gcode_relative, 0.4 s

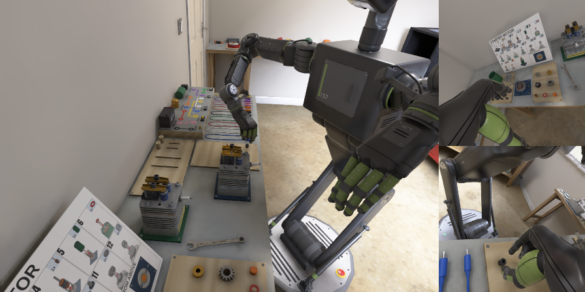R 247 -270 44, -1 3 -100, -37 93 3, 13, tips 15 27 124, 15 66 125, 6 44 74, -10 40 66, -21 39 59. L 405 343 339, 0 0 -100, -100 0 0, 96, tips 15 12 123, 21 -106 124, 4 -106 125, -13 -107 122, -28 -104 102. Base. Camera 780 530 652, -36 -74 -56, -90 43 2

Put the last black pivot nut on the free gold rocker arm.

T1 G91 G1 X-0.4 Y0.9 Z-6.3 A0.2 B0.5 C0.7 S13.3
